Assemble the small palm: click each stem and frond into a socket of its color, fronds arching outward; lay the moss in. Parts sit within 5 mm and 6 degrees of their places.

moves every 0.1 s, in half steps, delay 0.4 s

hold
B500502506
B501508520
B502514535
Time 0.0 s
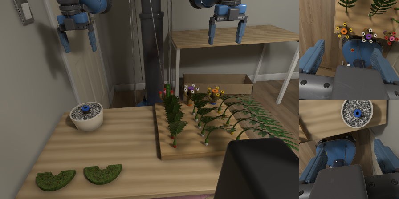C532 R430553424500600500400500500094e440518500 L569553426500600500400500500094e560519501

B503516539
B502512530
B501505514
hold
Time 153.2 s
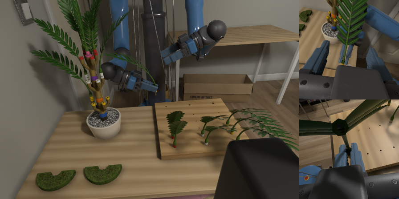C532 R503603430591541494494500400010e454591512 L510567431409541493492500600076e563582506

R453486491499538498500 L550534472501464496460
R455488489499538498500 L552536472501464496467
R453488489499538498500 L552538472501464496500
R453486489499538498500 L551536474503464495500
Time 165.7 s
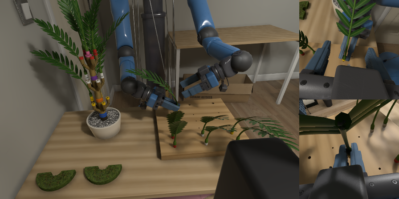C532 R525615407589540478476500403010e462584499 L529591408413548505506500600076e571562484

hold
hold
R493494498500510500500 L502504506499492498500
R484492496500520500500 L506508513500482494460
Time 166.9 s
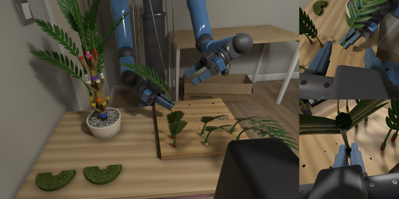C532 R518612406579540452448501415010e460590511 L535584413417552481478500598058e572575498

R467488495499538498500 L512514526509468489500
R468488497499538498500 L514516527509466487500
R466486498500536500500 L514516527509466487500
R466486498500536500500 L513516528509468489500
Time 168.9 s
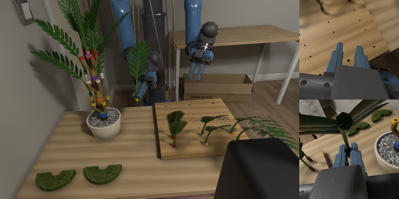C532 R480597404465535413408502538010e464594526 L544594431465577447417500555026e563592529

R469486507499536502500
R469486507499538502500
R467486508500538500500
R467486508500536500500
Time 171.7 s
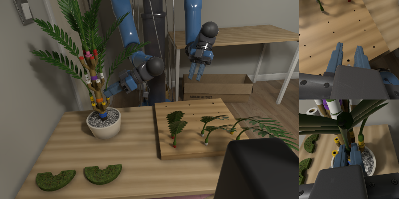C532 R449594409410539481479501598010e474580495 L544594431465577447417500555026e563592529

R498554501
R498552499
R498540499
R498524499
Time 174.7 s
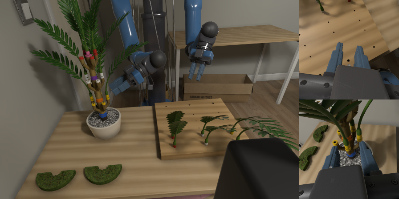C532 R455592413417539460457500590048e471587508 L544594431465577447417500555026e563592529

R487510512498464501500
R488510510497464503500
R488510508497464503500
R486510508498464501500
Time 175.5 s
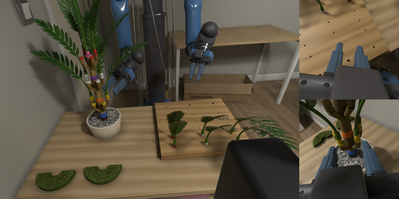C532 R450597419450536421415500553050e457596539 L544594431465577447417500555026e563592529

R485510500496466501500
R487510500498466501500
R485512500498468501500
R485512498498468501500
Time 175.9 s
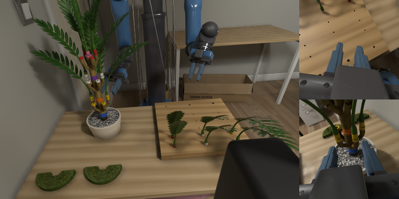C532 R447599420475535410404500527050e454596551 L544594431465577447417500555026e563592529

R486512496498466499500
R486512496498462499500
R486512494498462501500
R486512494498462501500
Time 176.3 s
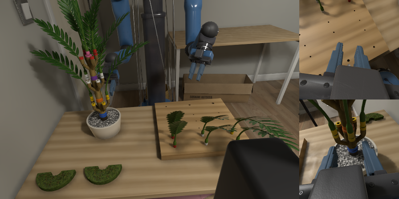C532 R444601420498533406400500502050e457595554 L544594431465577447417500555026e563592529

R486514494498462499500
R483516493498462499500
R483516491498464499500
R484514490498464499500
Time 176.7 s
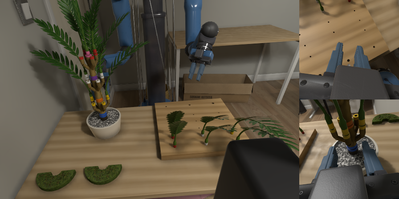C532 R440604419523531408403500476050e457596547 L544594431465577447417500555026e563592529

R486514490498462501500
R486514488500462500500
R488514487499464498500
R490514486499464498500
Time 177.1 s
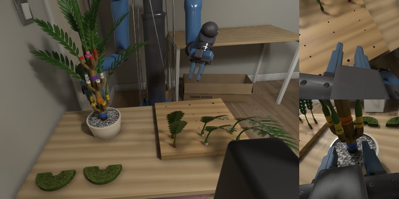C532 R436608417549529418414500449050e450595534 L544594431465577447417500555026e563592529

R493514485500464500500
R493510485500466500500
R496508487500472500500
R499506490500480500500
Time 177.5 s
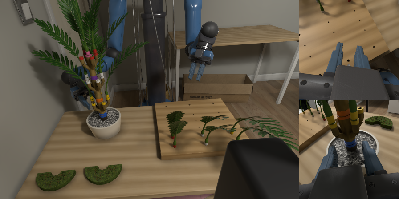C532 R433611415570527434432500427050e438591519 L544594431465577447417500555026e563592529

hold
R500500500500500500500
hold
hold
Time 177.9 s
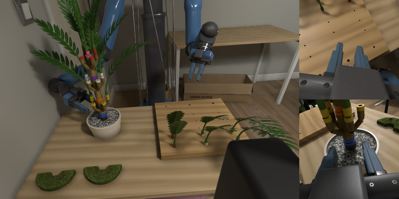C532 R432613412585526454452500412050e427581503 L544594431465577447417500555026e563592529

hold
hold
R517504493500498500500
R533508484
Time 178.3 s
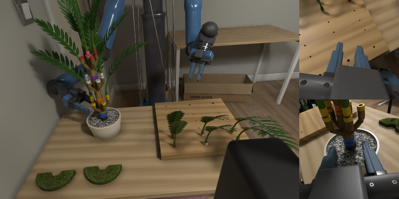C532 R432613411585526455453500412050e426581502 L544594431465577447417500555026e563592529

R538510480500498500500
R534510481500496500500
R531508484
R528508487
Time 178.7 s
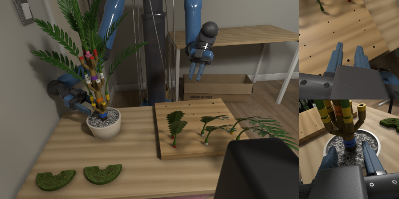C532 R434614410586526456454500411050e427581501 L544594431465577447417500555026e563592529

R522508489
R519506492
R509502495
hold
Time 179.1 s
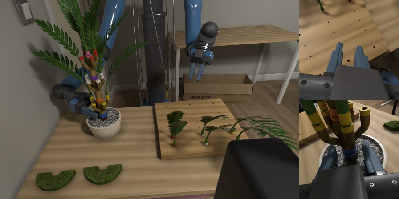C532 R442616406587526457456500410050e429580498 L544594431465577447417500555026e563592529

hold
R501500502500500500460
R501500502500500500460
R500498500500500500460
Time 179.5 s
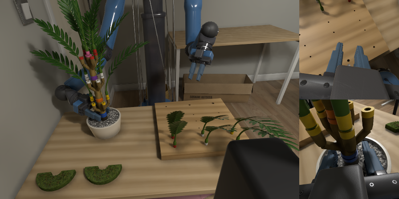C532 R445617405587526457456500410050e430579497 L544594431465577447417500555026e563592529

R500498500
hold
R500500500500500500460
hold
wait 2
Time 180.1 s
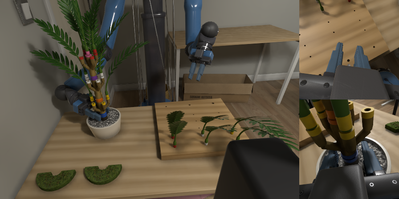C532 R445617405587526457456500410040e430580497 L544594431465577447417500555026e563592529

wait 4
R500492500
R500484500
R502476499500510500500
R501472498500520500500
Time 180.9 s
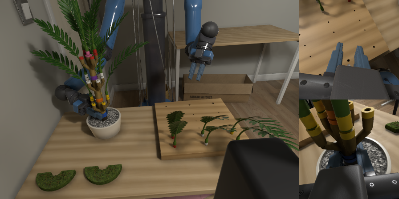C532 R445617405587526457456500410029e430580497 L544594431465577447417500555026e563592529

R499472498498528499500
R500476500495534497500
R501482502495536497500
R499474502497538497500
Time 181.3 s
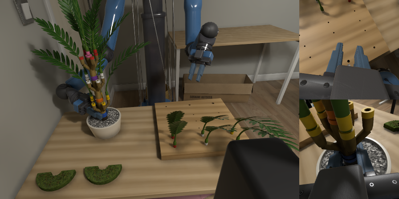C532 R445617404584528453451501413029e432582500 L544595430465577447417500555026e563592529

R497472503497538497500
R499476502495536497500
R501482502495536497500
R501482502495536497500
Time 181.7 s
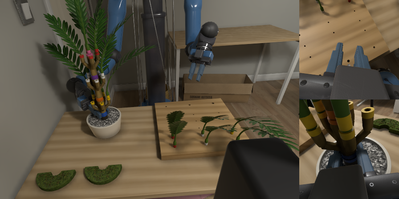C532 R445616404568528433430500429029e440589513 L544594430465577447417500555026e563592529

R499482502496538499500
R499482502496538499500
R499480502496536499500
R499480502496536499500
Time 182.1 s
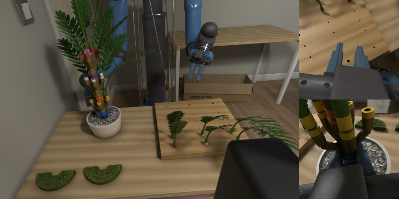C532 R445615403546528416412501452029e448594526 L544594430465577447417500555026e563592529

R499480502496532499500
R501480504494528500500
R501478504494526502500
R501476504494522500500
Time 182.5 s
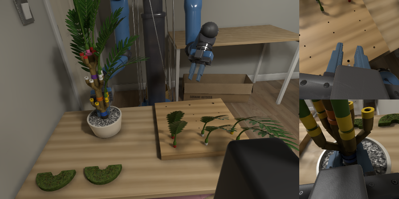C532 R444615403519528406402500480029e453596535 L544594430465577447417500555026e563592529

R503478503494522500500
R503480503496522499500
R503482503496522499500
R503482503494522500500
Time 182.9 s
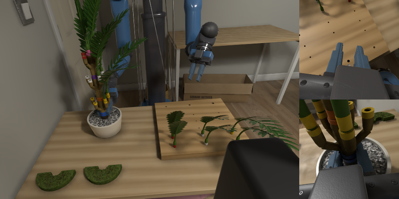C532 R444615403497529404400499502029e455596539 L544594430465577447417500555026e563592529

R503482503494524500500
R501482504496530499500
R501482504496536501500
R501484504496536501500
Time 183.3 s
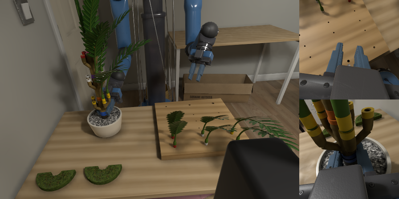C532 R444615403480528406402499520029e455596539 L544594430465577447417500555026e563592529

R501482504494536502500
R500484506496538501500
R500484506496538501500
R500486506496538501500
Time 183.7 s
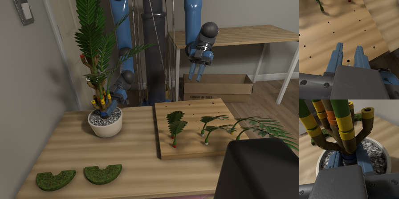C532 R444615403458528414410499544029e456596534 L544594430465577447417500555026e563592529

R500486506497538503500
R500486508499538502500
R502484508497536503500
R502484506497536503500
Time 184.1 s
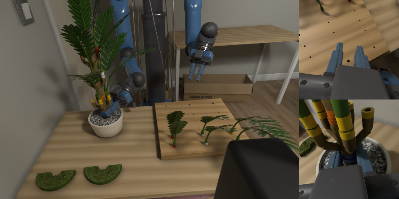C532 R444614404435528429427500568029e460594524 L544594430465577447417500555026e563592529

R502486506499538502500
R502486508499538502500
R504484507497534503500
R504486505497528503500
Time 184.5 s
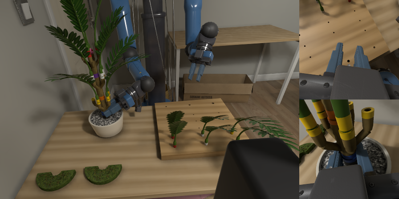C532 R444615404417527451449500586029e466589510 L544594430465577447417500555026e563592529

R503490503499522502500
R502496506499512502500
R503500503
R503500503499500502500
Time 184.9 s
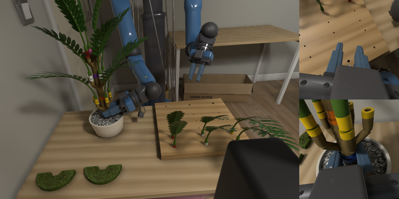C532 R444615405407527476475500597029e472580495 L544594430465577447417500555026e563592529

R503494503
R503494503
hold
R501494504
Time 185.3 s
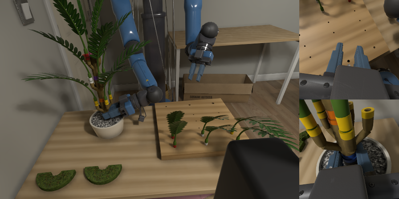C532 R444617405405527483483500598029e475574487 L544594430465577447417500555026e563592529

hold
R503490503
hold
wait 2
R503488503
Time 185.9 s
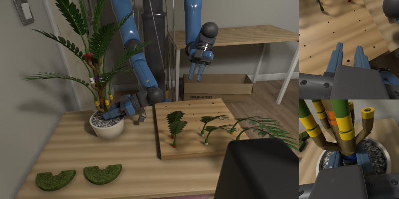C532 R444617405405526483483500598029e475573486 L544594430465577447417500555026e563592529

hold
hold
hold
hold
hold
